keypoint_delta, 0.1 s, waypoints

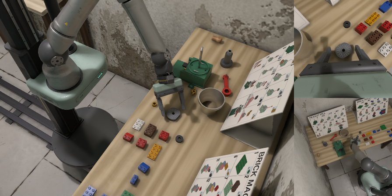R 78 951 613, 22 75 -62, -94 -1 -34, 78. Camera 1765, -2 82 58, 100 3 0

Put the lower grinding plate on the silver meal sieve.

R501508495501500501502501500
